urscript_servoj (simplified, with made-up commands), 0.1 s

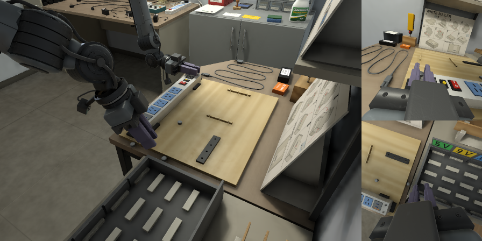R joints -18 55 -21 109 -33 -31 50, 340 -314 156, 36 21 -91, 50 -86 0, 16. L joints -32 -5 -3 53 0 66 -5, 196 189 65, 100 0 -5, 0 -100 1, 14. Torso joints 681. Base. Camera 616 -615 531, -41 66 -63, 86 51 -3
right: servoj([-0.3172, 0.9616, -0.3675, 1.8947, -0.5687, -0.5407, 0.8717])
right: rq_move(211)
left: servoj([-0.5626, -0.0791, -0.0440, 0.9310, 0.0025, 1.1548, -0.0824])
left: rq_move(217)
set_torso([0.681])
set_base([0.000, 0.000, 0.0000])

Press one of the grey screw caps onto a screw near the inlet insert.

right: servoj([-0.3197, 0.9658, -0.3647, 1.8991, -0.5706, -0.5404, 0.8760])
left: servoj([-0.5596, -0.0805, -0.0432, 0.9220, 0.0030, 1.1337, -0.0823])
left: rq_move(254)
set_torso([0.680])
set_base([0.000, 0.000, 0.0002])
